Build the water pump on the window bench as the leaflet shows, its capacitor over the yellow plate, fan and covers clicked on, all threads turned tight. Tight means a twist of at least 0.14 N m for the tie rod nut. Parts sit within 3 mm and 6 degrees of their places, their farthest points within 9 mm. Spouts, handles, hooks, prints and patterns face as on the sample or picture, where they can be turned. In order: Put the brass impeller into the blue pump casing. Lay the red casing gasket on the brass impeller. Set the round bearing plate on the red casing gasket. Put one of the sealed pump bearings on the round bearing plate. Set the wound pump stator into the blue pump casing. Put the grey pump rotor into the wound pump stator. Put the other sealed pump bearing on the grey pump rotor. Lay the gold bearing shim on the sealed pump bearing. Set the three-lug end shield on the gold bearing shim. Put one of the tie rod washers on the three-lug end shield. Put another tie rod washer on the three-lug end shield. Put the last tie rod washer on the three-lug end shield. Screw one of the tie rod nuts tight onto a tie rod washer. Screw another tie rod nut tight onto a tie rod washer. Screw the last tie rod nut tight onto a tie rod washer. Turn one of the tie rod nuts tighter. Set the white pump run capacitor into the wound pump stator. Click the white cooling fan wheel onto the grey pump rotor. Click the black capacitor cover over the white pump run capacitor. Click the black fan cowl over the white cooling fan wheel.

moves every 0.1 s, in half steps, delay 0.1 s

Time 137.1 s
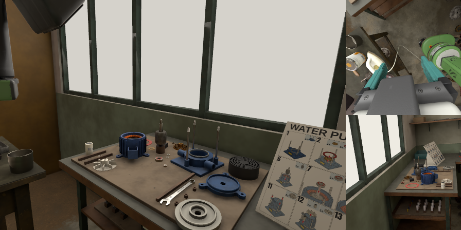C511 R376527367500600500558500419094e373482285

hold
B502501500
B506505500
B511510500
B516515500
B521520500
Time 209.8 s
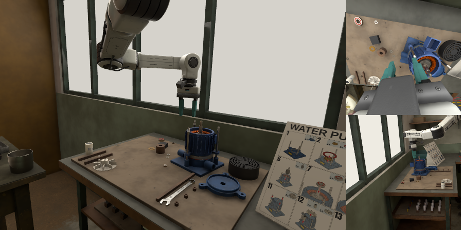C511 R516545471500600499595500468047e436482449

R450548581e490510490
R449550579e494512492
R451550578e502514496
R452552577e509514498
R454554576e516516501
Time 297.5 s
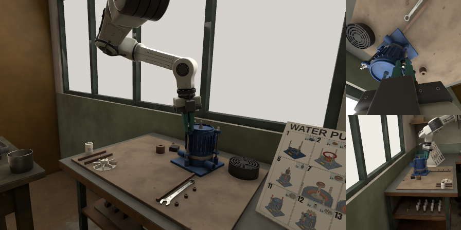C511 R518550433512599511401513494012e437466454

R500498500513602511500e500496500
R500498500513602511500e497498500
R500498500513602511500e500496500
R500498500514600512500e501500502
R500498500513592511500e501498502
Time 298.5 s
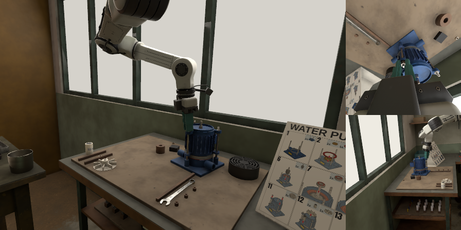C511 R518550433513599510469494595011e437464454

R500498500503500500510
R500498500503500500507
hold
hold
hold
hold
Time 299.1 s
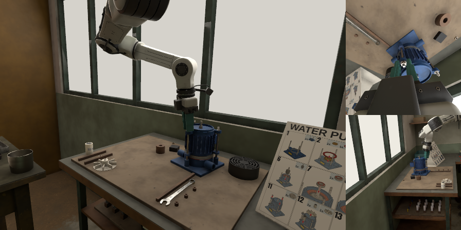C511 R518550433513599511469493595018e437464455

R500500500499482498500
R500500500494452495500e481542481
R500500500491426492500
R500500500490408490500
R500498500489400488500e474576457
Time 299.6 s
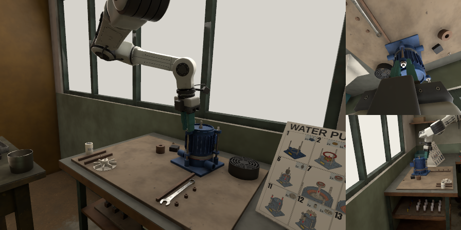C511 R518550433512599512427501569018e433475450

R500498500486398488500
R500500500486398488500
R500500500487398489500e488580449
R500498500489398488500
R500498500489398488500
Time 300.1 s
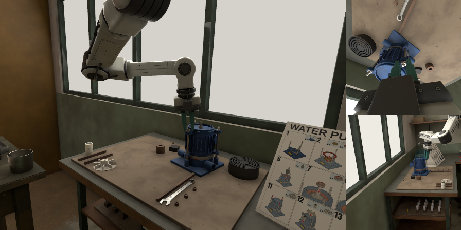C511 R518550433512599511403515480018e428496436

R500500500487398489500e506576444
R500500500486396488500e508566447
R502500499488396487500e508544464
R500498500489398488500e505518484
R500500500487398489500e503504498
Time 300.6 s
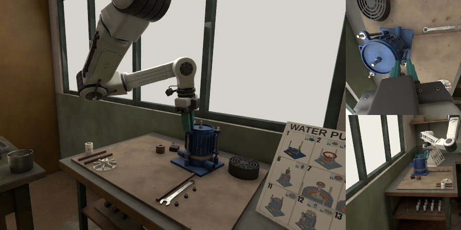C511 R518550433513598512463516408018e429510425

R500500500486398488500e501498502
R499500498486398488500e500498503
R499500498487398489500e500498503
R500500500487398489500e501498502
R500500500488398487500e498496501
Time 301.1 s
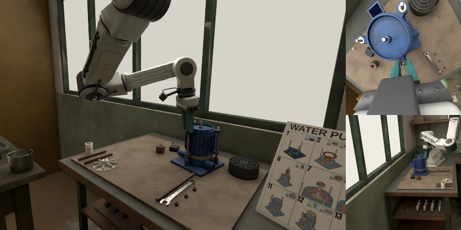C511 R518550433512599511555503416018e429510425

R500500500488396487500e498498501
R500500500486396488500e502502499
R502500499486398488500e504508495
R500500500486398488500e502506496
R500500500486398488500e502502499
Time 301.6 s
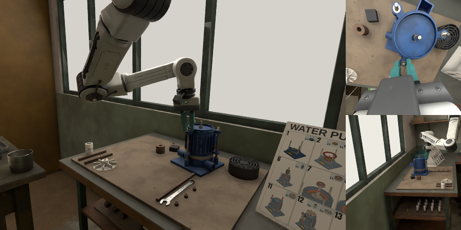C511 R518550433513599511599488497018e429511424

R500500500487396489500e500498503
R499500498489402488500e501494502
R500500500490414490500e500504493
R500500500492438493500e501508494
R502500499495470496500
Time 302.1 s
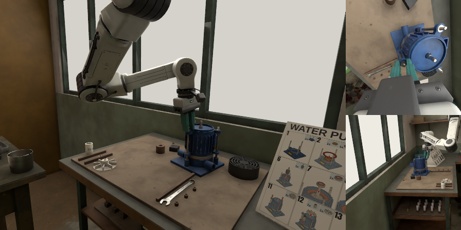C511 R518550433512599512569483571018e430511424

R499498498499492498500
hold
R500500500
R500500500500502500481
R500500500
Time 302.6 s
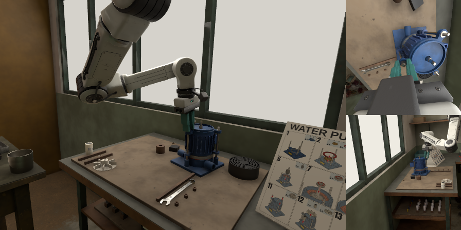C511 R518550433513599511566483573018e430512424

R500500500500500500500
hold
hold
hold
R500500500502516503500
R500500500506548505500
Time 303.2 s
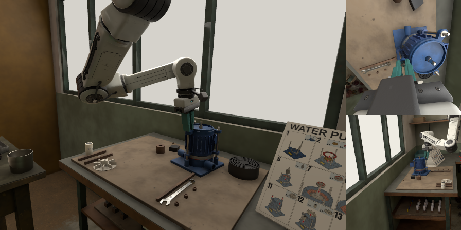C511 R518550433512599511567483572012e430511425

R500500500510576507500e488440548
R500500500513590511500
R500500500515598511500
R500500500515602511500
R500500500514602512500e507422554
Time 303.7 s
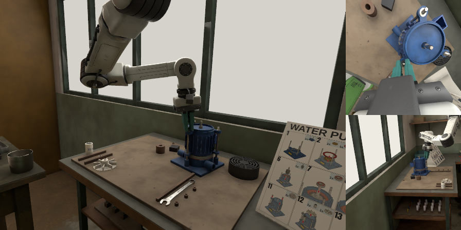C511 R518550433512599511599487504012e428493439

R500500500512602513500
R500500500511602512500
R500500500513600511500e523420545
R500500500514600512500
R500500500515602514500
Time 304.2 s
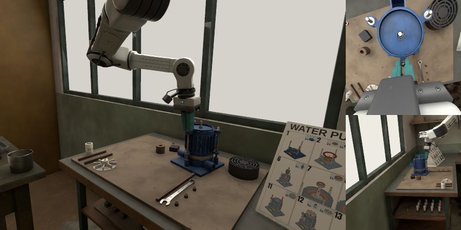C511 R518550433513599511561501421011e434472451

R500498500515602514500e523454525
R500498500514602512500e512482509
R500498500515602511500e504502499
R500498500517602513500e505500504
R500498500517602513500e501504502
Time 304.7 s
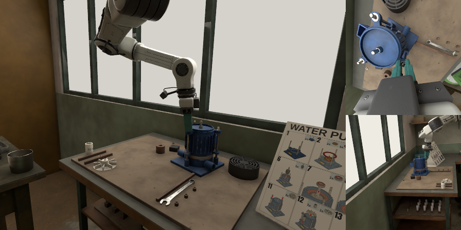C511 R518550433513599510471513405012e437466454

R500498500515602511500e502494503
R500498500514602509500e500496500
R500498500515602511500e497502500
R500498500515602511500e496506498
R500498500514602509500e495502496
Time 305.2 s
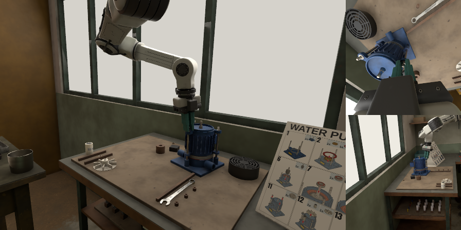C511 R518550433512599511405515471012e437466454

R500498500513602511500e495504496
R500498500513602511500e499500498
R500498500513596511500e499502498
R500498500512586509500e499500498
R500498500509562508500e505496504
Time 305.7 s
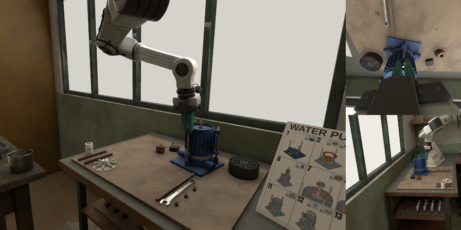C511 R518550433513599511419504559011e436466454

R500500500505530504500
hold
hold
R500500500500500500510
R500500500500500500507
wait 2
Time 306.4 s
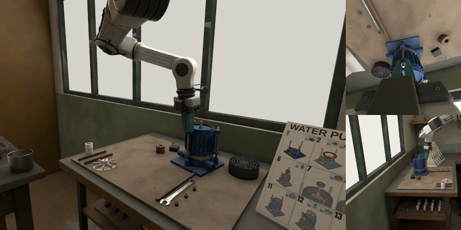C511 R518550433513599511433500574011e437465454

hold
hold
hold
R500498500
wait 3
R500484500500496500503
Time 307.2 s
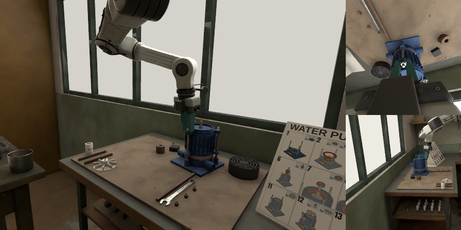C511 R518550433512599511433500574018e437465454

R500470503497490500500e487500492
R497470510496472498500e479512485
R497478520493452498500e477520485
R492486540489432495500e469540471
R487494564486414495500e461550464
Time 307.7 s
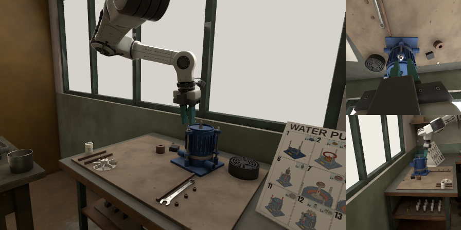C511 R517544438511599510412505547021e431469450

R484504579486406495500
R483512589489404495500
R483520595489402495500
R483526599490402497500
R482532600490404497500
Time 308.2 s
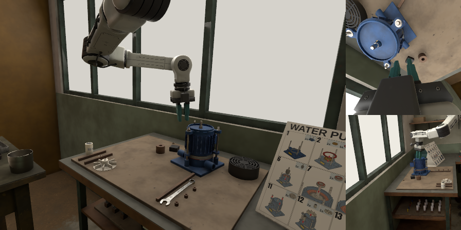C511 R512548462507600507409509459021e427481444

R482538600492404499500
R482544600492404499500
R485548598493406500500
R484554593494406502500e543532511
R485560591496406501500e547530513
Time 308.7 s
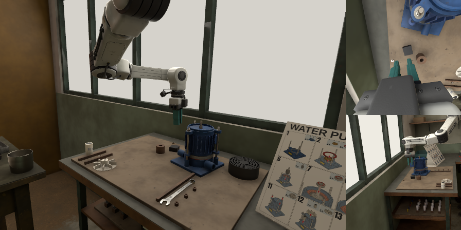C511 R508560489503600502476503403021e436492444

R485568585497406502500e554532513
R487576574497408502500e560534511
R492576553497420502500
R495570534500438503500
R500550517501460502500
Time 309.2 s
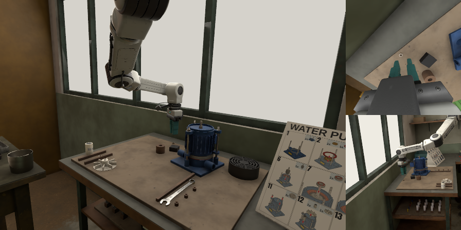C511 R504579505501600499550499414021e450500446

R502526506501480502500
R501508502
R501502502
hold
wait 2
R500512500502504499500
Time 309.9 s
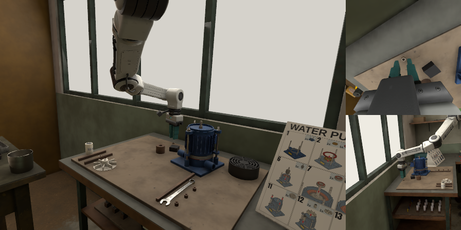C511 R504583506500600499558500418021e452502446

R500524500502506499500
R499530498500506500500
R499526498
R500518500
R502508499
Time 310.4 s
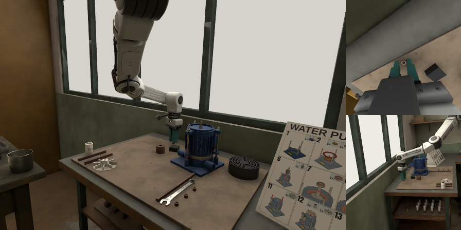C511 R504589506500600500555500416021e455504445

hold
R500500500
hold
hold
R500498500500500500478
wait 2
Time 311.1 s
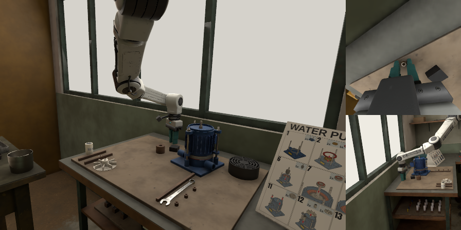C511 R504590506500600500555500416018e455505445

hold
hold
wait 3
R502480499501496502500
R502456496500490500500
R506428488500476500500e468478504
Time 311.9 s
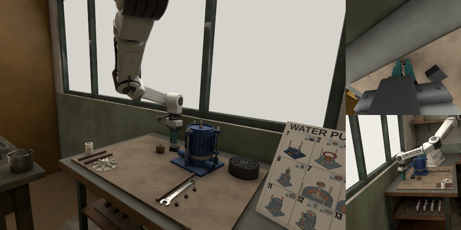C511 R505587506500600500557500418011e453503446

R513410478500462500500e465474503
R524404465500452500500e470478502
R532408452499448498500
R537414443497444500500
R543422436498442501500
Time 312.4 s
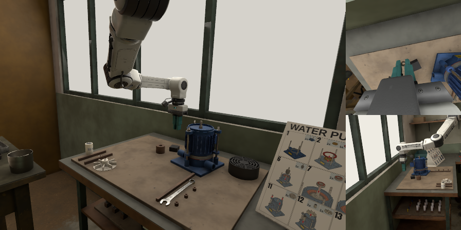C511 R510564498500600501584500446011e445499445

R548430430498440501500
R552438425500438500500
R554444421499436498500e518500507
R555448420499436498500e515476521
R554454418498436501500e519460533
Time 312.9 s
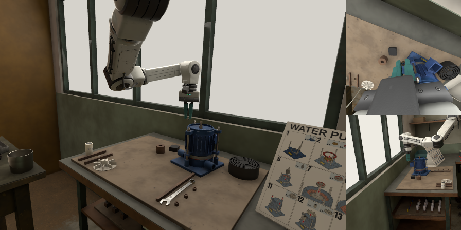C511 R523546478500600501600500500011e448499447

R558462413497434500500e526458535
R559468412499430498500e534456537
R559474412500426500500e544456537
R559486412499422498500e555478527
R557498416499420498500e562514509
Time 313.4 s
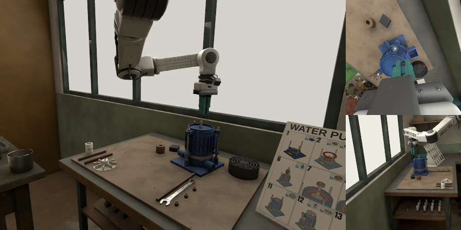C511 R539537455499600501580500560011e459489456

R548516430499424498500e556542491
R537530448500432500500e543548484
R519530471500454500500
R506520488500476500500
R500510497500490500500
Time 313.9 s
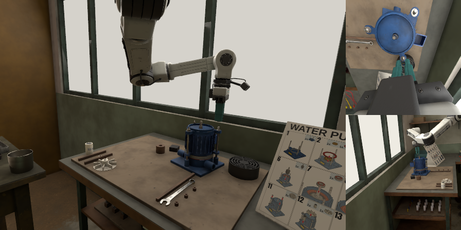C511 R548543441499600500536500593011e468498453

hold
hold
hold
hold
R500504500500494500500
R500508500500488500500
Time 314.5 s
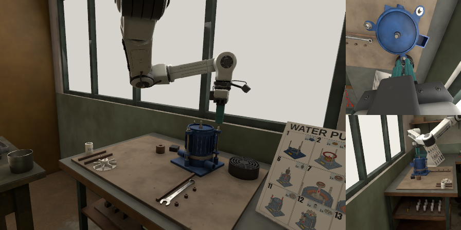C511 R548544441499600500532500595011e468499453

R500512500500488500500
R500514500502490499500
R500512500502494499500
R502510499
hold
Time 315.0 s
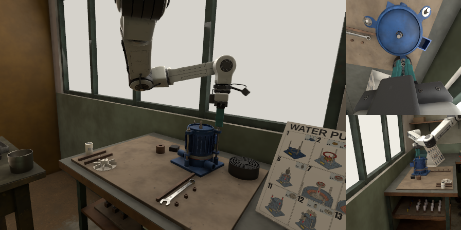C511 R549547441500600501524499597011e468502451

R500502500
hold
hold
R500506500
R500512500
R500512500
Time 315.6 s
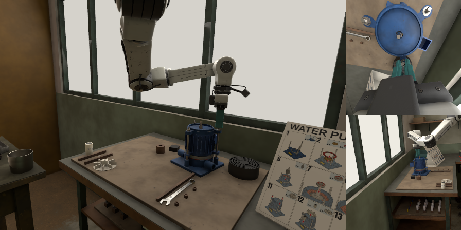C511 R549549441500600501525499597011e467502450

R500506500
hold
hold
R501504502500534500500e498482511
R501504502498568501500
R501504502498592501500e501458524
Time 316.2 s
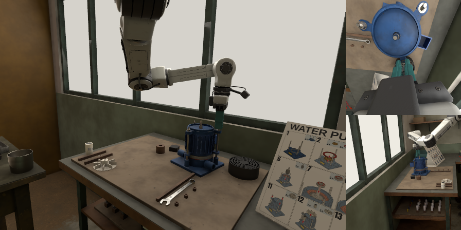C511 R548549440500600500547500588011e467499452

R501504502498604501500
R501504502501610502500e506454525
R501504502501612502500
R500504500500612503500e511454522
R500504500500612503500
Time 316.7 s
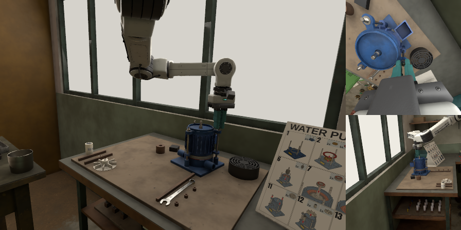C511 R548549440499600500600501509011e468487458

R500504500500612503500
R500504500500610503500e515458517
R500502500498610504500
R500502500498612504500
R500502500498612504500e515464511
